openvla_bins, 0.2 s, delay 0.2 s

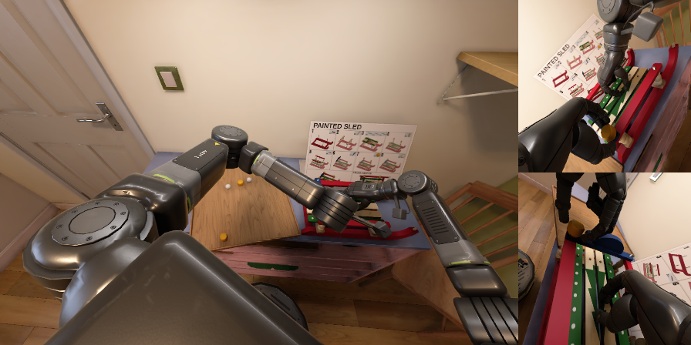R 344 129 658, 0 65 76, -83 -42 36, 15, tips 15 31 124, 23 61 125, 7 62 125, -10 40 66, -22 39 59. L 221 142 559, 1 66 75, -49 66 -57, 32, tips 16 -23 125, 24 -70 125, 6 -70 125, -10 -40 66, -21 -39 60. Base. Head 34 49. Camera 659, 0 -66 -75

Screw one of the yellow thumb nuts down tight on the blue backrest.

128 128 128 128 128 128 78 128 128 128 128 128 128 128 128 128 128 128 128 128 128 128 128 128 128 128 138 141 52 128 128 128 128 130 128 128 130 128 128 128 128 128 128 128 128 128 128 128 128
